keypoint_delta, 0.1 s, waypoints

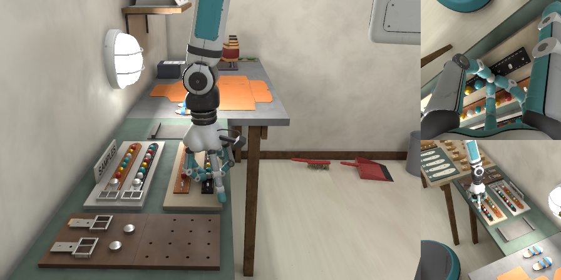R -8 431 758, 6 100 0, -100 6 3, 11, tips 0 -13 133, 104 -33 137, 8 11 133, -8 11 133, -104 -34 137. Base. Camera 437, 0 40 92, 100 1 0

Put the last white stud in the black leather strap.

R500500500505500500496500501t500499500i498500501m501501500r499501500l497500498 B500500500
